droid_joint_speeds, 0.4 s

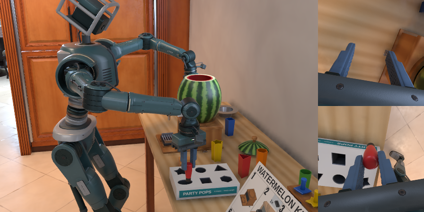R joints 95 65 -103 77 -86 81 -113, 492 -463 165, 0 0 -100, -83 -56 0, 24. L joints 104 55 -112 94 -90 70 -121, 528 308 189, 19 0 -98, 33 -94 7, 54. Torso joints 434. Base. Camera 477 -1533 750, -8 94 -33, 100 8 -1

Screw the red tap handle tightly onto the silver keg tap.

[0.28, -0.06, 0.01, 0.58, 0.07, 0.21, -0.01, 0.82, 0.00, 0.00, 0.00, 0.00, 0.00, 0.00, 0.00, 0.51, 0.000, 0.000, 0.000, 0.000]
